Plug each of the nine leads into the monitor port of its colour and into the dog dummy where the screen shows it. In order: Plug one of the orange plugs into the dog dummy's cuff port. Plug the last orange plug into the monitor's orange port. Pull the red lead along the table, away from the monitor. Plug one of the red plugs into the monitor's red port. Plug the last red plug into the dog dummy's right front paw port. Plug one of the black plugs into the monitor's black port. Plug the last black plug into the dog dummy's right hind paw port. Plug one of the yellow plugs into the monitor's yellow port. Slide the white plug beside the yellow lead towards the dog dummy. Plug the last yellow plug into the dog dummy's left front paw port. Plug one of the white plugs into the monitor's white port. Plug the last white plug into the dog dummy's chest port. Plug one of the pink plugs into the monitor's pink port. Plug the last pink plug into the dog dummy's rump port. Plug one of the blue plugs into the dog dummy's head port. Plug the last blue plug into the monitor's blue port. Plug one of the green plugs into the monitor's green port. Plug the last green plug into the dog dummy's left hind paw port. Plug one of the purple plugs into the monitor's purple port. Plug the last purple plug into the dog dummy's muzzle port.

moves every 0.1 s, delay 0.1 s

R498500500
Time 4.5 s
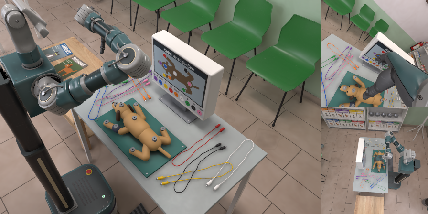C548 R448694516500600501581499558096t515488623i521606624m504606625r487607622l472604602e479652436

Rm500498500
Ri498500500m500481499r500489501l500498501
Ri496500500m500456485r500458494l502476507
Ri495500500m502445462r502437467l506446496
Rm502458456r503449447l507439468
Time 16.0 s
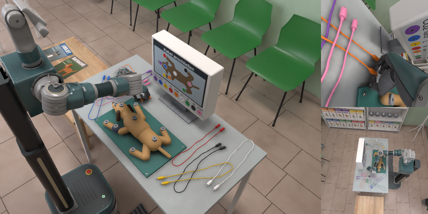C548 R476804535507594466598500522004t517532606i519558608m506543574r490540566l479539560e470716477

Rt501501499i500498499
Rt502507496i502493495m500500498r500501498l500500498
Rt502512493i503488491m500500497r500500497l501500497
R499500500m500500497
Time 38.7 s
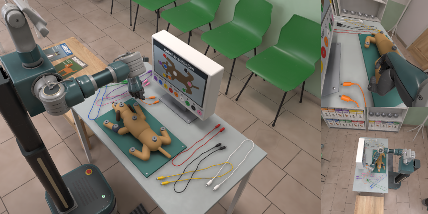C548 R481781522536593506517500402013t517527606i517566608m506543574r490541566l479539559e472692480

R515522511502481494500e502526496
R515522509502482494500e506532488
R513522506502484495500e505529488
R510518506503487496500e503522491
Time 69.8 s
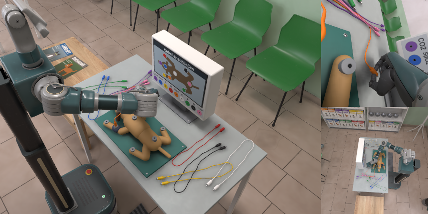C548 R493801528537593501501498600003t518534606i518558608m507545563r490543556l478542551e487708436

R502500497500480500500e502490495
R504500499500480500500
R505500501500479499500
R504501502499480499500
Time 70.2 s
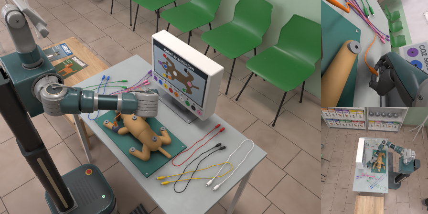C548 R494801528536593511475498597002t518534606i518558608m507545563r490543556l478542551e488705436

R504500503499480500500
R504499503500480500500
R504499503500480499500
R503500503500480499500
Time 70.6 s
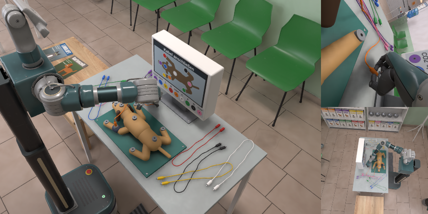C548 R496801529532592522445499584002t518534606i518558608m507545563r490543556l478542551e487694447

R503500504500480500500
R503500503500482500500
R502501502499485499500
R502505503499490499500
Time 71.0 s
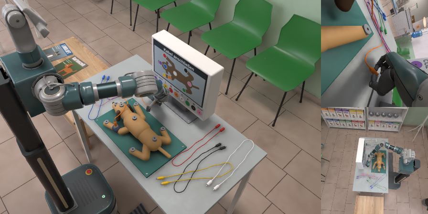C548 R498802531526592529426500567002t518534606i518558608m507545563r490543556l478542551e485694454

R503507505500495500500
R502506505
hold
hold
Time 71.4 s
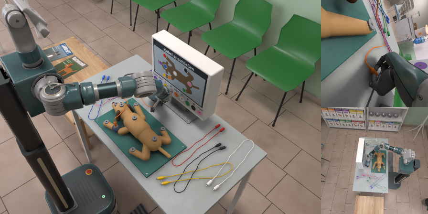C548 R499804532525592530423500563002t518534606i518558608m507545563r490543556l478542551e484697456

hold
hold
Rt500504498i501495497
Rt500502499i500498499
Rt500499500i500501500
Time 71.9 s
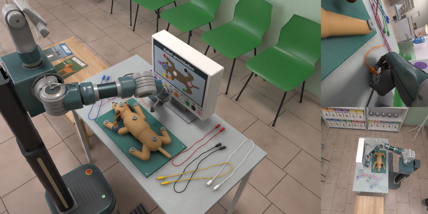C548 R499804532525592530423500564003t518534606i518558608m507545563r490543556l478542551e484697456

Ri500501500
Rt500498500i500501500
Rt500497500i500502499
Rt500494500i499506499m500500501r500499501l500500501
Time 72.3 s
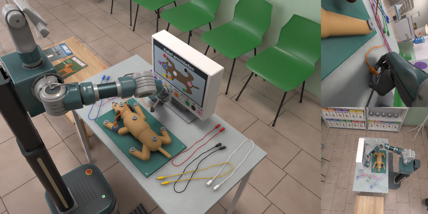C548 R499804532525592530423500564005t518533606i518560608m507545563r490543556l478542551e484697456

Rt500494501i499507500m500499505r500498504l501498503
Rt500497500m500499506r500499503l501497504
Ri500502500m500500506r500498506l500499504
Rm500500506r500499504l500500502
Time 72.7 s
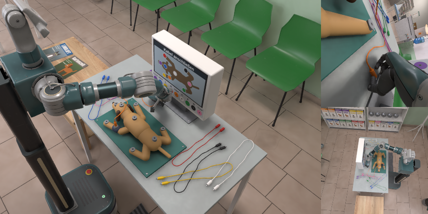C548 R499804532525592530423500564014t517526607i517567608m507544568r490542559l478540554e484697456

Rt500501500m500499505r500500504l500500502
Rr500500502
Rr500500502l500500502
Rm500500501r500500502
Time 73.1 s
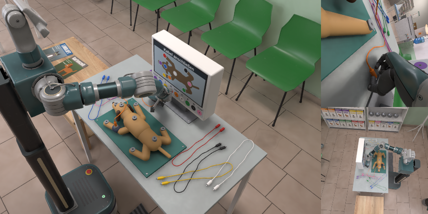C548 R499804532525592530423500564013t518527606i518567607m507543573r490541564l478540557e484697456

Rr500500502l501500502
R495495497
R490489492500502500500r500499501
R490487492499507501500l500499501
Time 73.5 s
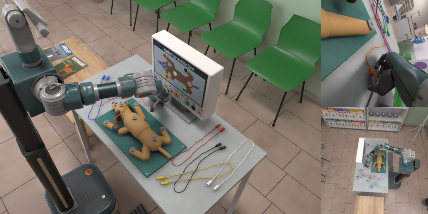C548 R498803532525592530423500564013t518527606i518567607m507543574r490541566l479540559e485695454

R494492496497514502500
R497496500496518503500
R497498501496519504500
R498497500497520504500
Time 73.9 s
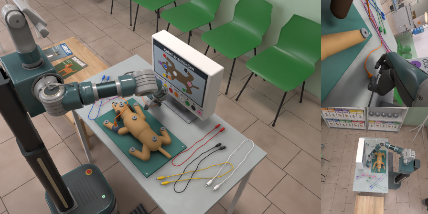C548 R496800530527594523435500576012t518528606i518567607m507543574r490540566l478539560e486691453

R498498500498520504500
R498497500498519504500
R498498500498519504500
R498497500498519504500
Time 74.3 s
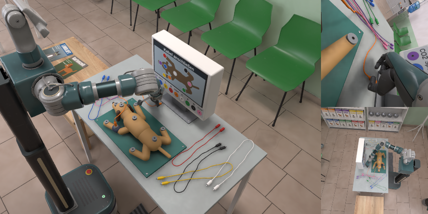C548 R496799529525596512458500591012t518528606i518567607m507543574r490540566l478539560e486689452

R498498500499519505500
R498497500499519505500
R498498499499519505500e504512487
R498498500500519504500
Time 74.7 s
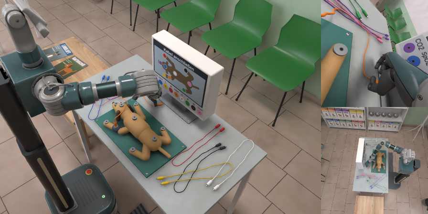C548 R495798529519598502488500599012t518528606i518567607m507543574r490540566l478539560e487691448

R498499499500519505500e504526477
R498498500500519505500
R498498500500519505500
R498498500501520504500
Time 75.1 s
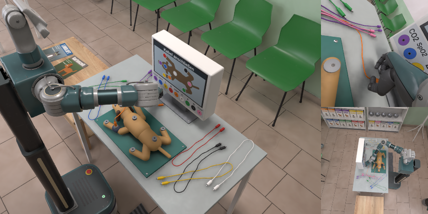C548 R495798529512599498516500599012t518528606i518567607m507543574r490540566l478539560e488700440

R498498499502520504500
R498498499502519504500
R499498499502519504500
R498498500502519504500
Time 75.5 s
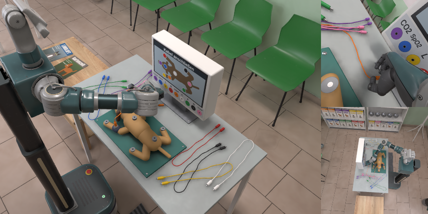C548 R495797528505600498540500592012t518528606i518567607m507543574r490540566l478539560e488705437

R498498499503519504500
R499498499503519503500
R498498498503519503500
R498498499503519503500e498507501
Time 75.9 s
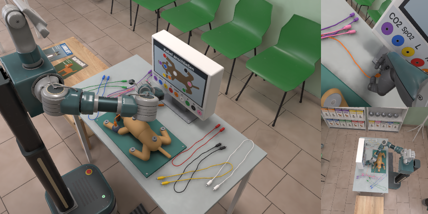C548 R494797528499600501563500577012t518528606i518567607m507543574r490540566l478539560e487709435

R498498499504519503500
R498498499504519503500e499504502
R498499498504519503500
R498497499504519502500
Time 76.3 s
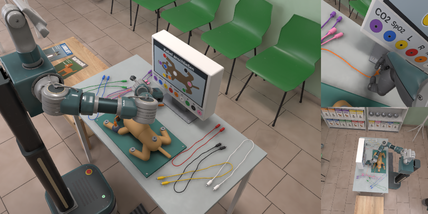C548 R494796527495600507582500557012t518528606i518567607m507543574r490540566l478539560e487712435

R497498499504520502500
R497498499504520501500
R498498499505519501500
R498498498505519501500
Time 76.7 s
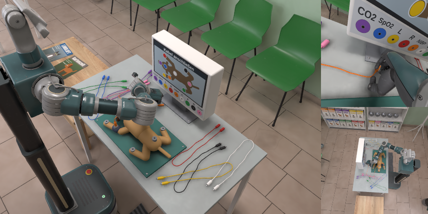C548 R494795527495599516596500529012t518528606i518567607m507543574r490540566l478539560e485717436

R497498498505519500500
R497498499505519500500
R497498499505519500500
R498498499505519499500
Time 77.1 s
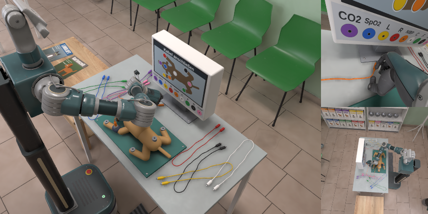C548 R493795527499597523600500505012t518528606i518567607m507543574r490540566l478539560e484720437

R497498499504519499500
R497498499504519499500
R496498499505519498500
R496499498505519498500e495505513
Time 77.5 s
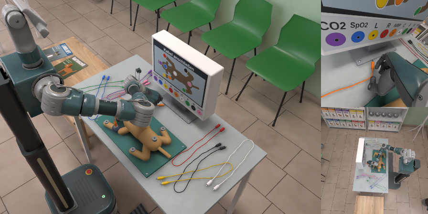C548 R493794526508595530597500474012t518528606i518567607m507543574r490540566l478539560e482725442

R497498498504519498500e498496517
R497498499504519497500e499491521
R497499499504520497500e499489523
R497500499504520497500e498488524
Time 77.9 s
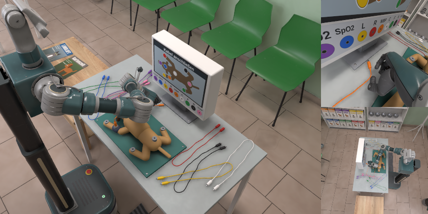C548 R492793525520593532586500449012t518528606i518567607m507543574r490540566l478539560e481722450

R497500499504519497500e497488525
R496501499503518496500e495491523
R497501499502516497500e494494521
R498502500502513497500
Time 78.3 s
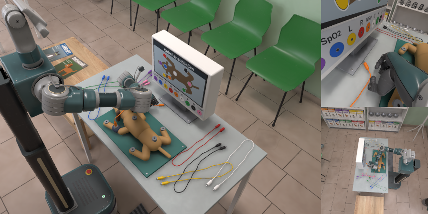C548 R492794525532590530569500428012t518528606i518567607m507543574r490540566l478539560e479718459

R498504500502509498500
R498505500501505499500
R498502500
hold
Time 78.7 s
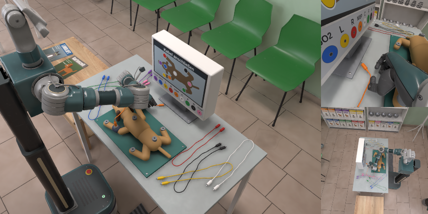C548 R492795525538588528560500420012t518528606i518567607m507543574r490540566l478539560e477720461

hold
R500499500500501500500
R504501501500505500500
R508502502500510500500
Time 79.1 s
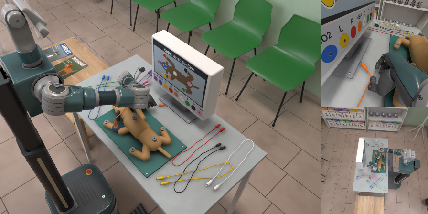C548 R492795525538588528560500420012t518528606i518567607m507543574r490540566l478539560e477720461

R511503503500515500500
R514504503500517500500
R515505503500518499500
R514506502500519499500
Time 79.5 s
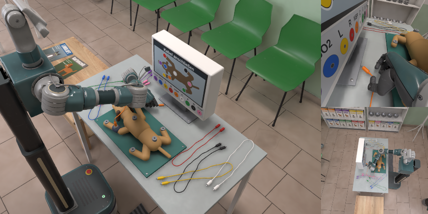C548 R497797526542588521544500410012t518528606i518567607m507543574r490540566l478539560e474722466

R512507502500519500500
R510510502500517500500
R506511502500513500500
R501512501500508499500
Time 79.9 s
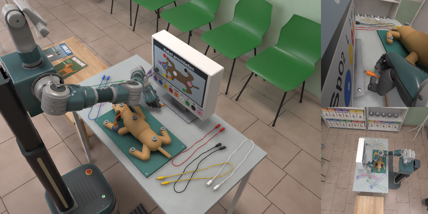C548 R503801526546588507516500401012t518528606i518567607m507543574r490540566l478539560e466727476

R499510500
R499508499
R499505500
R498502500
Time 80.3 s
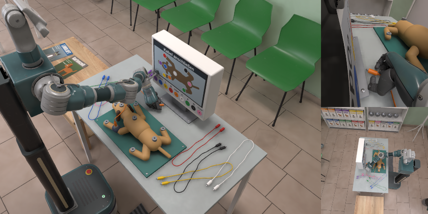C548 R504805526547588505511500401012t518528606i518567607m507543574r490540566l478539560e463728477

hold
hold
R499501500
R499502500t499499500
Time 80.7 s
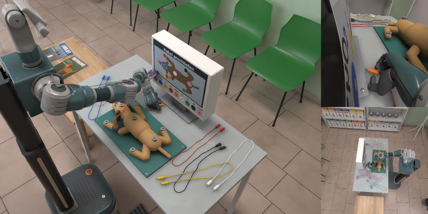C548 R504805526547588505511500401012t518528606i518567607m507543574r490540566l478539560e463729478

Rt499499501
Rt499498501
hold
Rt498498502
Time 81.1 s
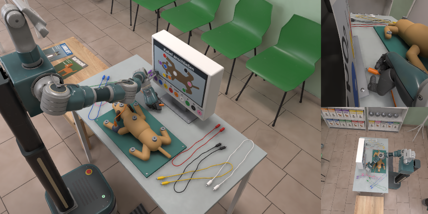C548 R504806526547588505511500401012t518528606i518567607m507543574r490540566l478539560e462729478

Rt499501501i500498500
Rt499504501i500496501
hold
Ri500495500
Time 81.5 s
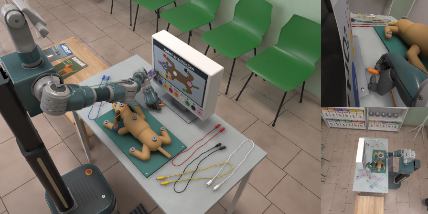C548 R504805526547588506511500401008t518530606i518564608m507543574r490540566l478539560e462729478

Rt499502500i500495500
Rt499502500i500495500
Rt499502500i500495500
Rt499501500i500500501
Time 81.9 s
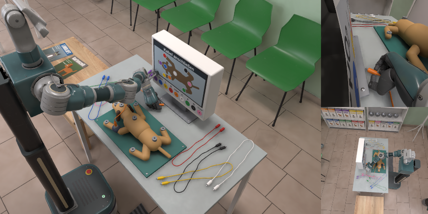C548 R504805526547588506511500401004t518532606i518559608m507543574r490540566l478539560e462729478

Rt500504498i501496498m500500499r500500499l501500499
Rt501509495i502491494m500500497r500500497l501500497
Rt501513493i502487492
Rt501512494i502488493m500500497r500500497l501500497
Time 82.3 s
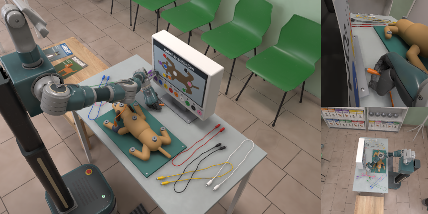C548 R504806526547588505511500401001t518534604i521558607m507543572r490540564l479539557e462729478

Rt501512495i500487493m500500497r500500497l501501497
Rm500500497r500500497
Ri496488493m500500497r500500497l500500498
Rt502512494m500500497r500500497l500500498
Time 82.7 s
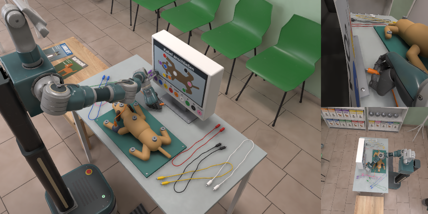C548 R504806526547588506511500401000t518535605i519557607m507543568r490540560l479540554e462729478

R499500499
R499495499m500500497r500501498l500501498
R499489498
R500483497500500500500t502510496i502489495m500501497r500501498
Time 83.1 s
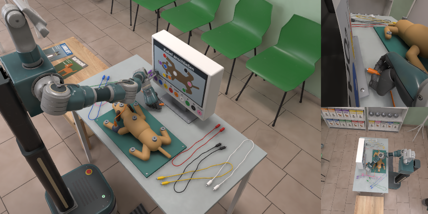C548 R504805526547588505511500401001t518535605i518557607m507543565r490540558l479540552e463729478

R501480495500498500500t501505498i501493497l500501499
R504475492501492499500t501504498i501494497r499501499
R505473489502486498500m500501499l500501499
R507472486503483497500t501505498r499502499
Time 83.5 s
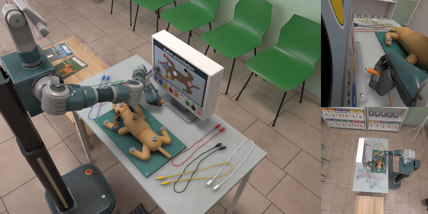C548 R505794523547588512522501402002t518534606i518558608m507545563r490541557l478541551e473722468

R508473485503483497500
R508474484503483498500t501506497i502493496
R509475483503483498500i501494497
R510475483503483498500t501505498
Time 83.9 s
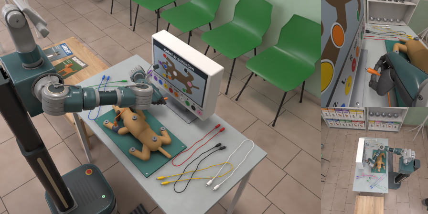C548 R509785518546585526543504410003t519534606i519558608m507545562r490543556l478542551e481715456

R511477484503483498500
R513481486503485498500
R513488489502487499500
R512498495501491500500
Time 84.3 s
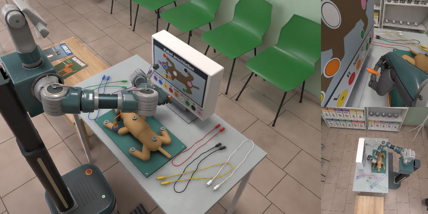C548 R514776512541582539562506422003t519534606i518558608m507545562r490543556l478542551e487706440

R509504500501494499500
R504505502
hold
hold
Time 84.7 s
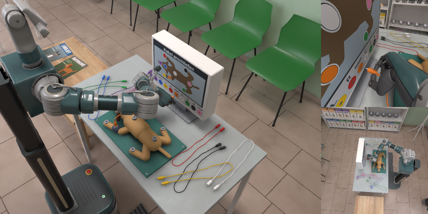C548 R517777512538582543568507427003t519534606i518558608m507545562r490543556l478542551e488705436

hold
R501499502498498502500
R504499505497496504500
R504498506498496503500
R503499505499498502500
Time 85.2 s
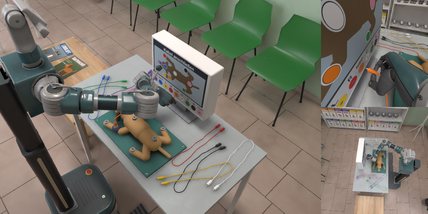C548 R519777513534584542570507429003t519534606i518558608m507545562r490543556l478542551e488704436

R502499504
R502499503
R502499502
R501499502
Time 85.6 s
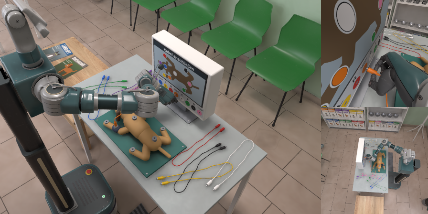C548 R520777515533585542571508430003t519534606i518558608m507545562r490543556l478542551e488704437

R501497502
R500495502t501507497i502492496
R501495503t501508496i502491495
R501496503t501510495i502490494
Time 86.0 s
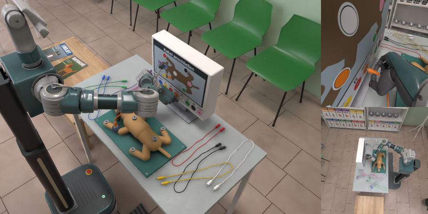C548 R520776515533585542571508430003t518534606i519558608m507545562r490543556l478542551e488704437

Rt502511494i502488493
R500498503t502512494i502487493
Rt502513494i502486492
Rt502512494
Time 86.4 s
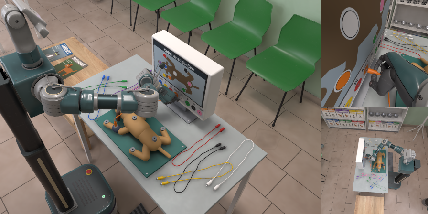C548 R521776515533585542571508429002t518535605i521558608m507545562r490543556l478542551e488704437

Rt503513494i501484490
R498498505t504521487i503478483m500500501l500500501
R498498506t505524485i505476481
R499498507t505525484i506475481
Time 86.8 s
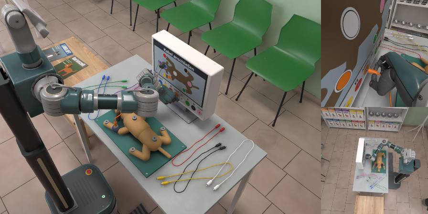C548 R521776515533585542571508430001t517535605i519558608m507545562r490543556l478542551e488704437

R501497509
R502497511500499499500l501500500
R504497511t504523485i506474480m500500499
hold
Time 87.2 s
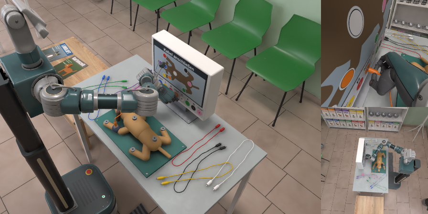C548 R521776516533585541570507429000t518537604i518558608m507545563r490543556l478542551e488704439

R503496509t503524485i506474481
hold
hold
R499498504t503522486i506475482
